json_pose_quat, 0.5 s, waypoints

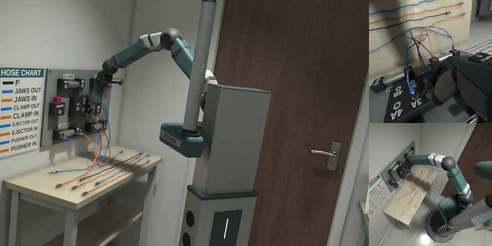R 652 337 296, 84 -5 -54, -45 50 -74, 0, tips 19 34 106, 18 58 107, 6 36 74. Base. Camera -1212 879 602, 85 -50 -18, -48 -86 15
{"arm": {"position": [0.652, 0.337, 0.296], "rotation": [0.401, -0.428, 0.767, -0.260], "gripper": 0.000, "thumb": [0.019, 0.034, 0.106], "index": [0.018, 0.058, 0.107], "middle": [0.006, 0.036, 0.074]}, "base": [0.000, 0.000, 0.000]}

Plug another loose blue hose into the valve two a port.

{"arm": {"position": [0.654, 0.338, 0.297], "thumb": [0.018, 0.040, 0.103], "index": [0.020, 0.051, 0.104], "middle": [0.006, 0.040, 0.074]}}
